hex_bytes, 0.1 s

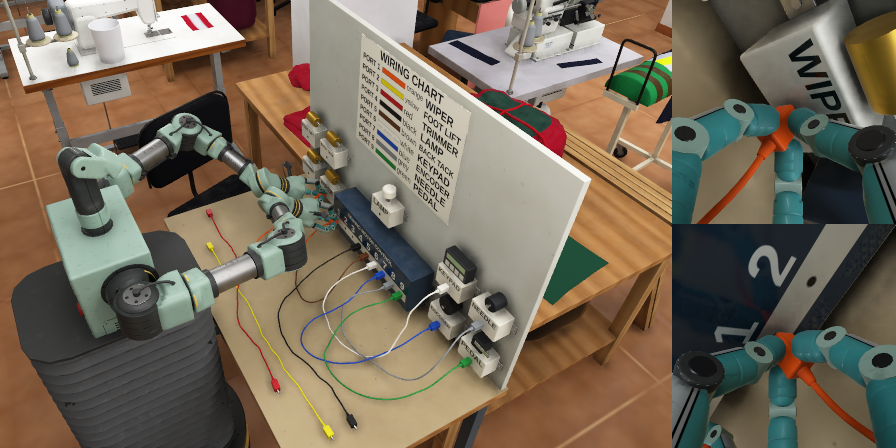R 14 1207 1336, 71 60 37, -52 80 -30, 8, tips 0 -8 147, 13 6 145, -13 6 145. L -28 1209 1465, 74 53 42, 45 -85 28, 10, tips 0 12 149, 14 -4 144, -12 -3 144. Base. Camera 1287, 2 68 74, 100 -2 0

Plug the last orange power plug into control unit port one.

8027EF814800800800FFF8008008008008008008008008007FF80B8127FC810804FFF800800800800800800800800800800800800
